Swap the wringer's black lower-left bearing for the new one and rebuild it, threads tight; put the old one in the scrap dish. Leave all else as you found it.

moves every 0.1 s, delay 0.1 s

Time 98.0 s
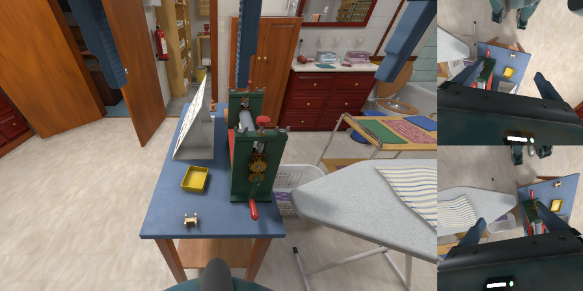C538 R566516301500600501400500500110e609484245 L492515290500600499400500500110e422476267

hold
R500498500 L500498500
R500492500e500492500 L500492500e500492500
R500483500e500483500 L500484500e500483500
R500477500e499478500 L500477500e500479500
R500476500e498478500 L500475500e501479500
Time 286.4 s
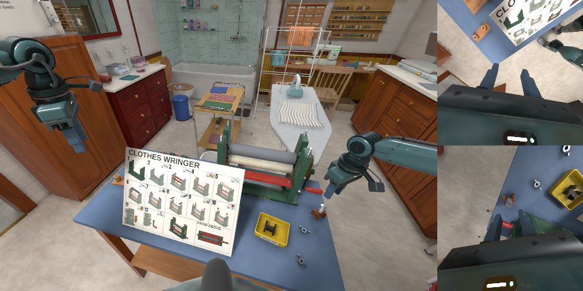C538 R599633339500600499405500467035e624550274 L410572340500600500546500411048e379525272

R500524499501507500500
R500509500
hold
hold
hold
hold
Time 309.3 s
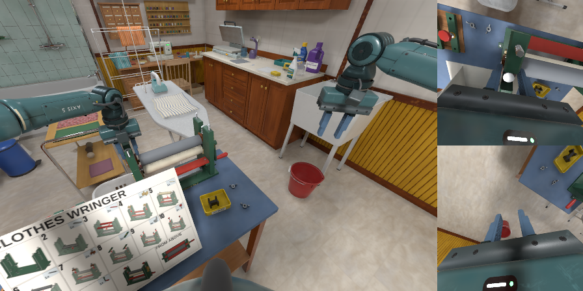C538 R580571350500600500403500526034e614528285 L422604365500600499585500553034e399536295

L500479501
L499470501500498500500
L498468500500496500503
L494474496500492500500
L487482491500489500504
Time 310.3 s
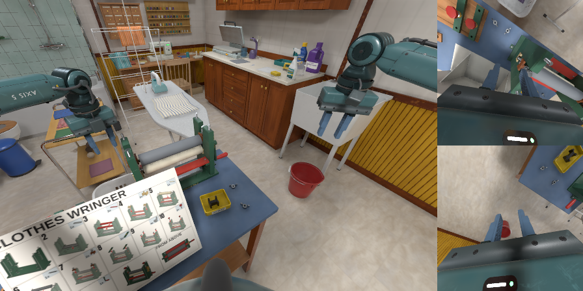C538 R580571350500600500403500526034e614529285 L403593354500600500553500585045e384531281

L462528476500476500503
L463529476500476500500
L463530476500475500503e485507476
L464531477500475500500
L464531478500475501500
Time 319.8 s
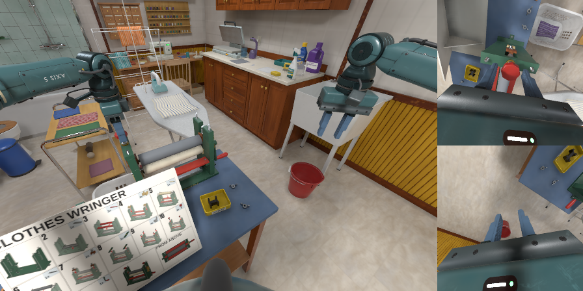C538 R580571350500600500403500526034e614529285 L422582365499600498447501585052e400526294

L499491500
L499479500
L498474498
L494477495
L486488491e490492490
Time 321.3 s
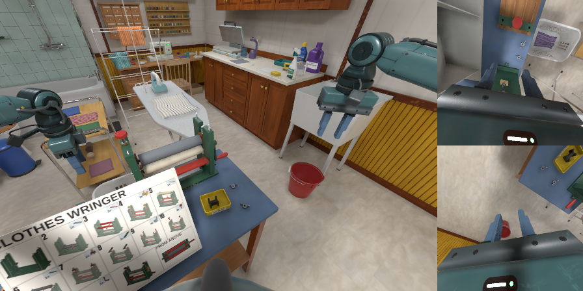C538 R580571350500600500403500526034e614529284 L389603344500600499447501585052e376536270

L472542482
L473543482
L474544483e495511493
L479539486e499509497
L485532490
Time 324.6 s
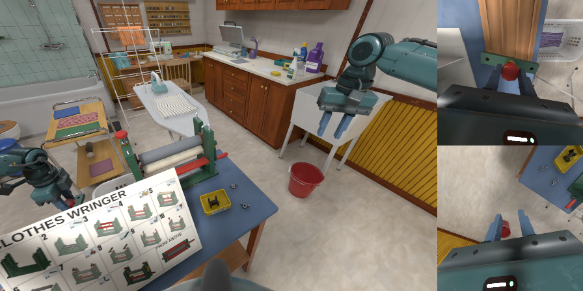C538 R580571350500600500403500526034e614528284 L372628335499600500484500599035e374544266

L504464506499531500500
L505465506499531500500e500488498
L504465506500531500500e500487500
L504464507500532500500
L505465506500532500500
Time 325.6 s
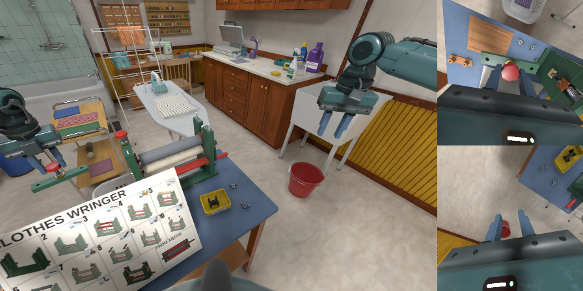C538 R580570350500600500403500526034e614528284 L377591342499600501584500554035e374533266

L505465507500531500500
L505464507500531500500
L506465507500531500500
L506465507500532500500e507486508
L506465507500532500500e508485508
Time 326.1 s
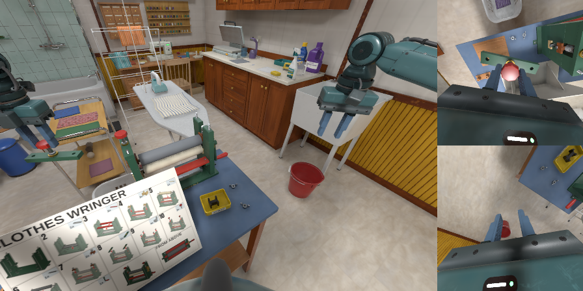C538 R580571350500600500403500526034e614528284 L380572346500600502600500497035e377527270

L505465506500531500500e509486509
L505467506500529500500
L505471506500525500500
L503483503500515500500
hold
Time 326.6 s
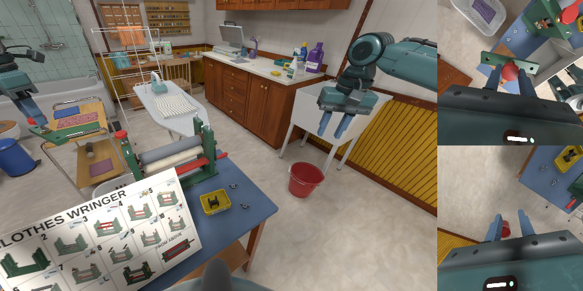C538 R580571350500600500403500526034e614528284 L382557349501600502587500451035e382521275

hold
L500499500
hold
B500500499
B502497490
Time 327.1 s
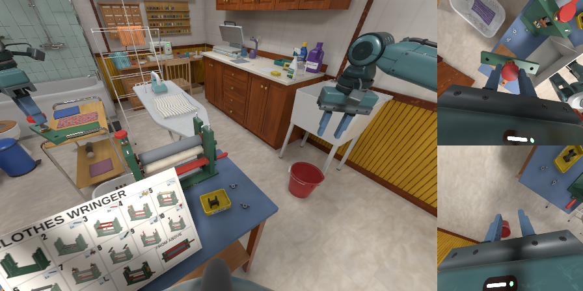C538 R580570350500600500403500526034e614528285 L382557349501600502587500451035e382521274

B506491473
B510485456
B512481445
B512480442
B511482446
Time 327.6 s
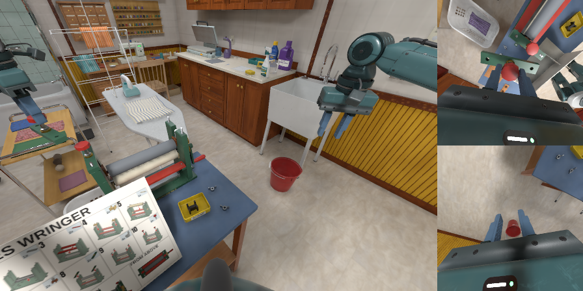C539 R580571350500600500403500526034e614528284 L382557349501600502587500451035e382521274

L499498498 B508486459
B505492477
B503497489
B504496484
B509492467
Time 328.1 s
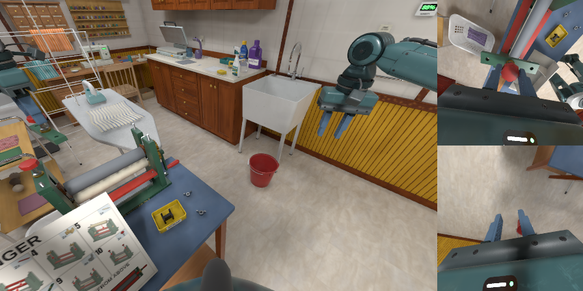C538 R580570350500600500403500526034e615528285 L382558349501600502587500451035e382521275

L504497501500501500500 B514487451
B517484443
B517483444
B514486451
B510490465
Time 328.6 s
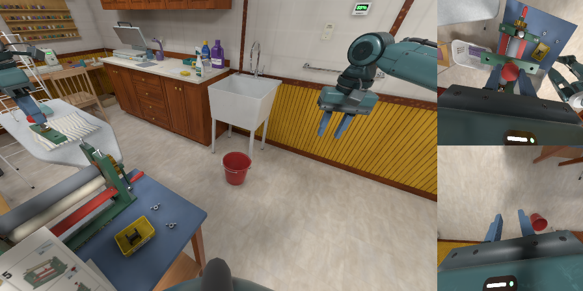C539 R580571350500600500403500526034e614528284 L382557349501600502587500450035e381521274

B505496484
hold
hold
hold
hold
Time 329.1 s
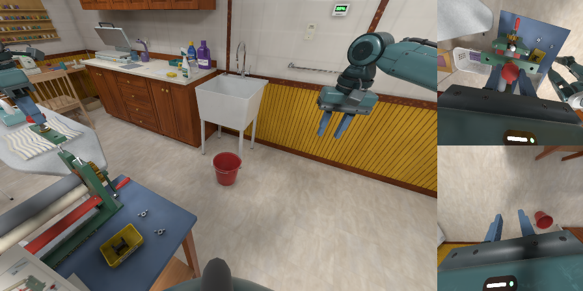C538 R580570350500600500403500526034e615528285 L382557349501600502587500450035e382521275

hold
hold
hold
hold
hold
L500512498
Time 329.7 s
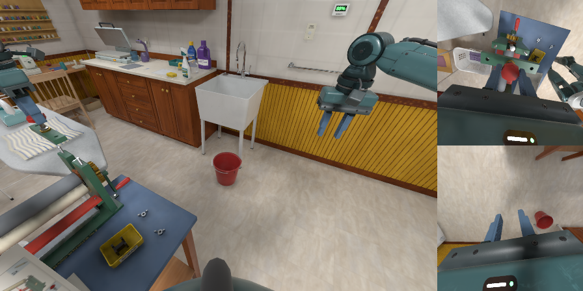C538 R580570350500600500403500526034e614528284 L382557349501600502587500450035e382521275

L499525496
L498528495
L499522495499499500500
L500515497
L500509498
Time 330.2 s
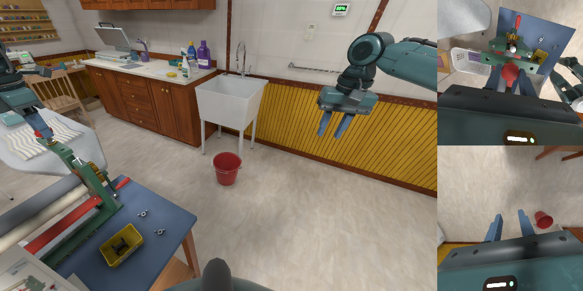C538 R580570350500600500403500526034e615528284 L382569347501600501587500451035e378527272

L500504499
hold
hold
hold
hold
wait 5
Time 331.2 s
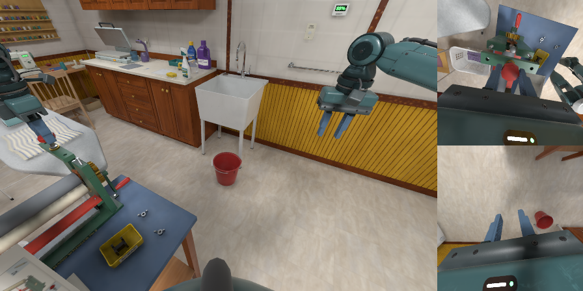C538 R580570350500600500403500526034e614528284 L382571347501600501587500451035e378527271

L501499503
L502500505501500500500
L503500505
L503500505
L503500505
L502501504
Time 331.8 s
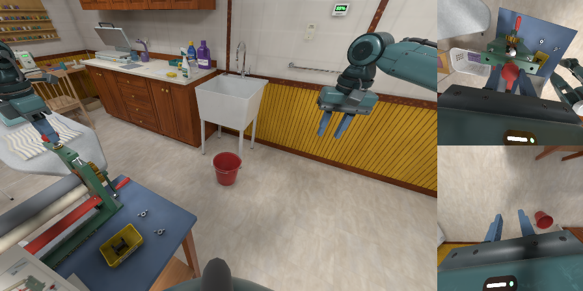C538 R580570350500600500403500526034e614528284 L383572349501600502587500451035e379527274

L502502504
L502502504501501500500
L502502502
L501503500500500500500
L500504500
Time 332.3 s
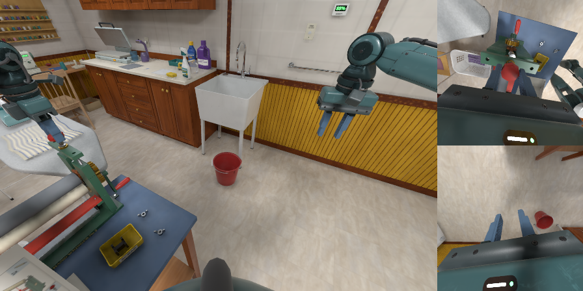C538 R580570350500600500403500526034e614528284 L384575351501600503587500450035e380528275

L500504500
L500504500
L500504500
L500504500
L500504499
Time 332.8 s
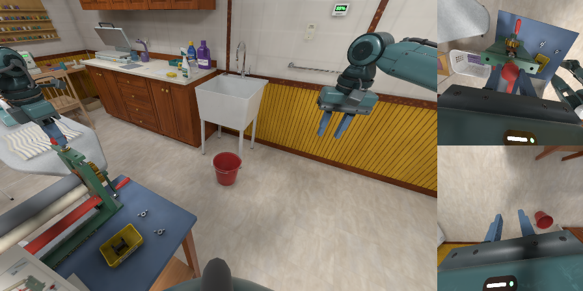C538 R580570350500600500403500526034e614528284 L383578351501600503587500451035e380529275

L500504499
L500504500
L501504500
L501504500
L500504499
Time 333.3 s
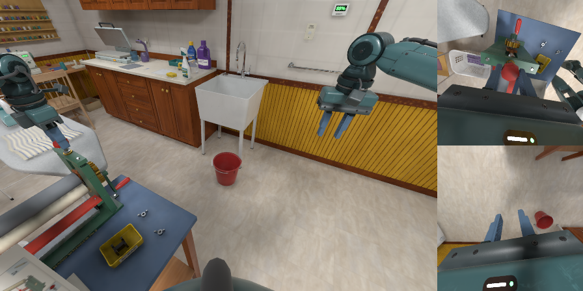C538 R580570350500600500403500526034e614528284 L384581351501600503587500451035e379530275

L500503499
hold
hold
L500500500500500500516
hold
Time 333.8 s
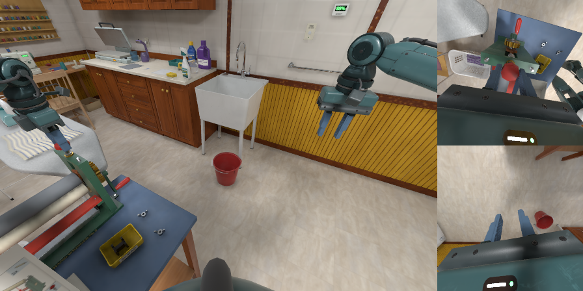C538 R580570350500600500403500526034e614528284 L384582351501600503587500451036e379531274

hold
hold
L500496500
L500486500
L501475500500501500500
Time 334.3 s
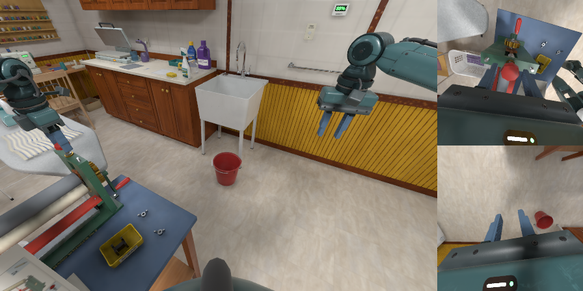C538 R580571350500600500403500526034e614528284 L384579351501600503587500451051e379530275

L504470498500504500500
L509473496500506500497
L516483493500506500500e499490495
L524495490499507500497
L531508486499508500500
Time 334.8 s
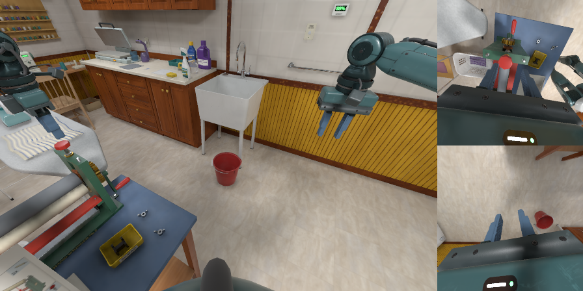C538 R579571350500600500403500526034e614528285 L389568349501600503582501443046e379525273

L536520484500509500500
L537528484500510500500
L536532484499511500495
L534534485499511500500
L532536485500510500497
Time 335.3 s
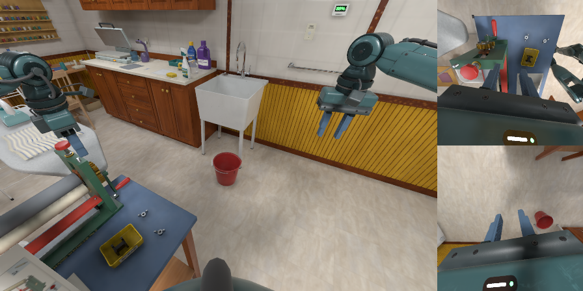C538 R580571350500600500403500526034e614529285 L408581340501600502570501429041e377530271

L531537485500510499500
L531538486499511499500
L530539487499511500500e506507511
L529540487500511500495
L528539488500510500500
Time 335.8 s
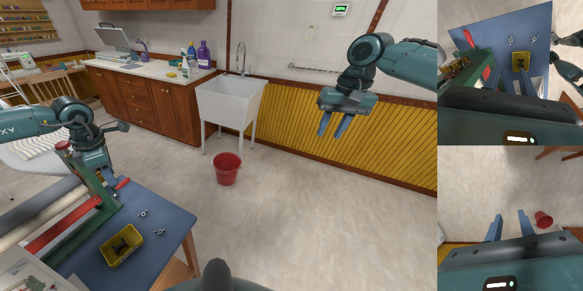C538 R580571350500600500403500526034e614528284 L427605331501600501552500415033e378535274

L527541487500510500500
L526542488500511500500
L525542489500511500500
L523542489500511500500e515514518
L522544490500511500500
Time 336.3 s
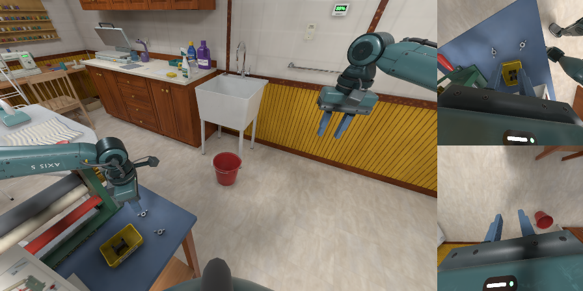C538 R580570350500600500403500526034e614529285 L440626325500600500536500407033e385543284

L519544492500510500500
L515542493500509500500
L510537495500508500500
L505526498500506500500
L501513499
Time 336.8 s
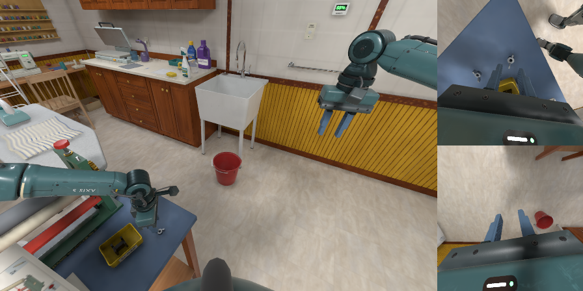C538 R580569350500600500403500526034e614528285 L449648321500600500519500402033e393553290

hold
L500499500
hold
hold
L500509501
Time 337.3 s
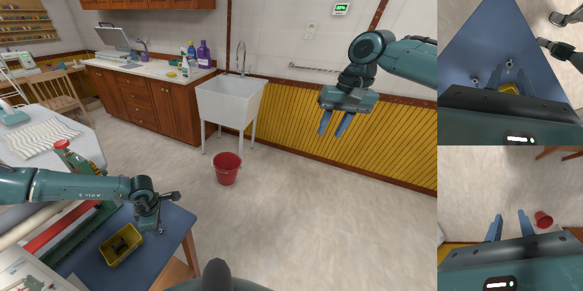C538 R580570350500600500403500526034e614528285 L449650321500600500518500402033e393554290

L500518502
L500519501500501500500
L500515500
L500509500
L500503500
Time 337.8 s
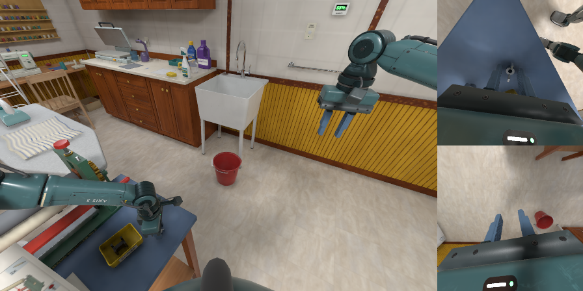C538 R580570350500600500403500526034e614528285 L449657322500600500517500401033e396558291

hold
L500499500500500500477
hold
hold
hold
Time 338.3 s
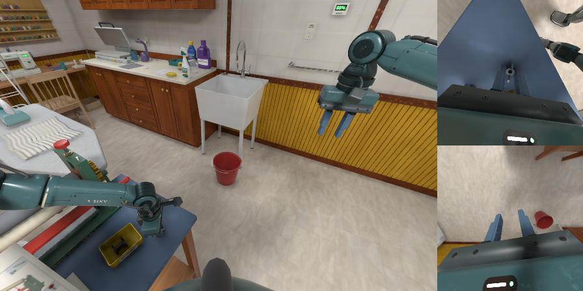C538 R580570350500600500403500526034e614528285 L449657322500600500517500401017e396558291

hold
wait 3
L500489500500496500500
L499476500500491500500e493485497
L496462502500483500500e488478494
L492453504500476500500e485476491
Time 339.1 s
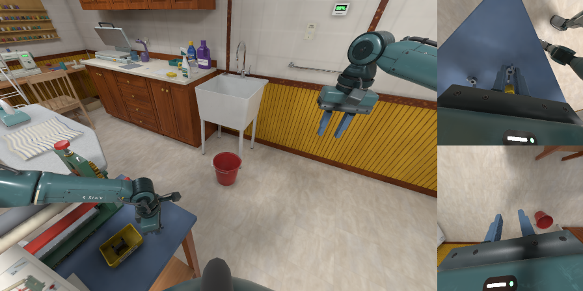C538 R579570350500600500403500526034e614528285 L448648322500600500531500405017e393553290

L487450506500473500500
L483449509500472500500
L479451510500472500500
L476452511500472500500
L474455512500473500500
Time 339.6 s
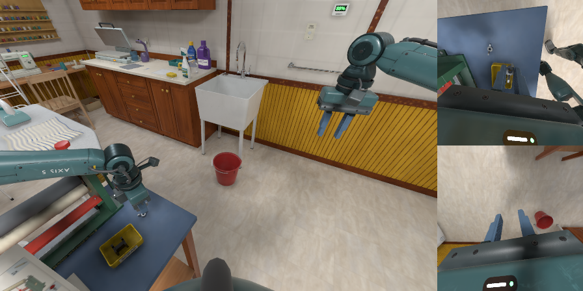C538 R580570350500600500403500526034e614528285 L438620327500600500575500434017e383542281

L472457514500473500500
L470458515500472500500e491484486
L468459515500472500500e494484489
L466460516500472501500
L465461517500472501500
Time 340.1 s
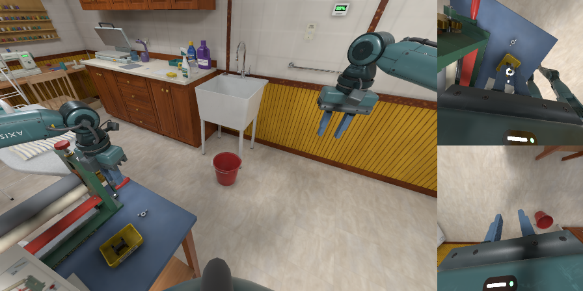C538 R580570350500600500403500526034e614528285 L421596335500600500598500482017e378534273

L463463517500473500500
L462465517500473500500
L461467518500472501500
L460470519500472501500
L458473520500473501500
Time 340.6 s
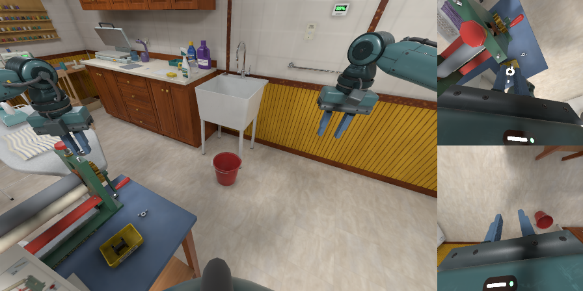C538 R580570350500600500403500526034e614528285 L399577345500600500594500535017e378529273

L456477521500473501500
L455483521501474501500
L457492520501475501500
L464504517500478501500
L473515513500482501500
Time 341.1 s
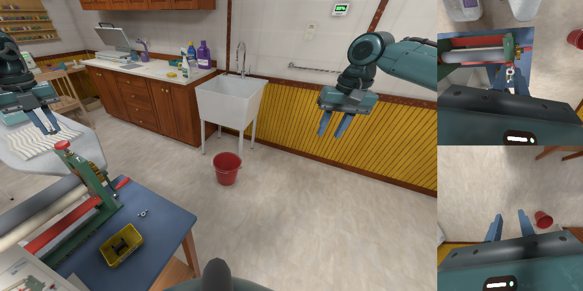C538 R580570350500600500403500526034e614528285 L377570356501600499566500575017e386527282

L484521508501486501500
L492522503501489501500
L497517501500492501500
L499511501500494500500
hold
